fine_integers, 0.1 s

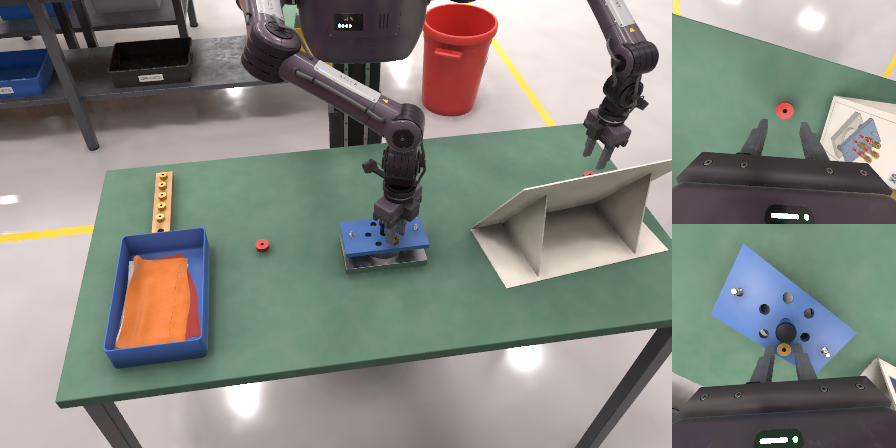R 472 59 956, 0 0 -100, -72 69 0, 27. L 206 606 935, 0 0 -100, 96 28 0, 46. Base. Camera 1329 -88 1872, -70 1 -72, 3 100 -1
47164,5879,95554,-12335,28885,-56,2740,20593,60631,93460,-18883,-25104,67,4559,0,0,0

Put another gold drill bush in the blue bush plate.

47071,5546,98257,-12333,28876,-43,2740,20600,60633,93453,-18880,-25099,55,4559,-18,7,-5
